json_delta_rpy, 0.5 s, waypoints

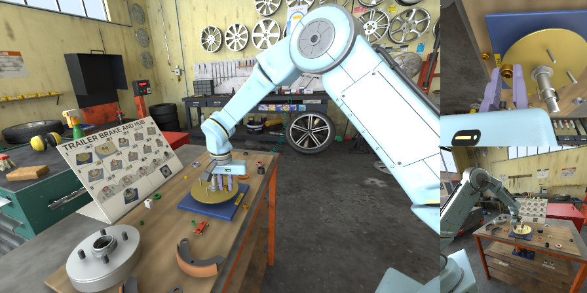R 592 53 101, 0 -1 -100, 78 62 -1, 18. Base. Camera 137 382 451, 76 -55 -36, -61 -79 -8

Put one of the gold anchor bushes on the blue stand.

{"arm": {"position": {"x": 21.2, "y": -20.0, "z": 9.0}, "rotation": {"roll": -0.1, "pitch": -0.1, "yaw": -4.1}, "grip": 0.11}, "base": {"forward": -0.3, "left": 0.5, "turn_left": 0.0}}
